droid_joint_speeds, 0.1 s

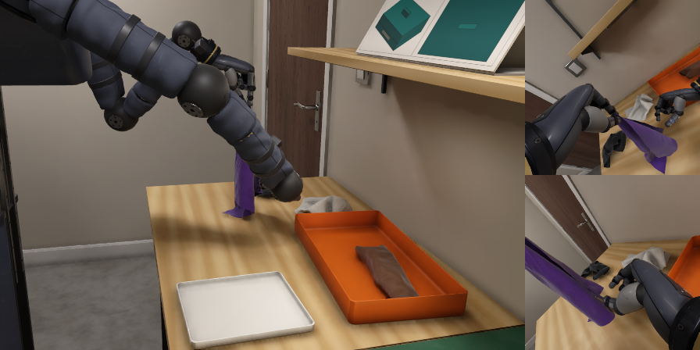R joints 60 8 -124 38 34 44 117, 549 69 115, -42 81 -40, 89 46 0, 8, tips 15 31 124, 15 63 125, 6 44 74, -10 40 66, -22 39 59. L joints 16 13 -23 131 -4 -93 26, 502 141 322, 25 0 -97, -97 0 -25, 0, tips 16 -39 125, 17 -53 126, 6 -45 63, -10 -43 56, -22 -42 51. Torso joints 873. Base. Camera 265 -1173 520, 20 94 -28, 98 -20 2

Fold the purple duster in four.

[-0.04, 0.03, 0.05, 0.12, 0.01, -0.08, -0.10, 0.92, 0.000, 0.000, 0.000, 0.000, 0.000, 0.000, 0.000, 0.000, 0.000, 0.000, 0.000, 0.000, 0.000, 0.000, 0.000, 0.00, 0.00, 0.00, 0.00, 0.00, 0.00, 0.00, 0.99, 0.000, 0.000, 0.000, 0.000, 0.000, 0.000, 0.000, 0.000, 0.000, 0.000, 0.000, 0.000, 0.000, 0.000, 0.000, 0.000, 0.000, 0.000, 0.00]
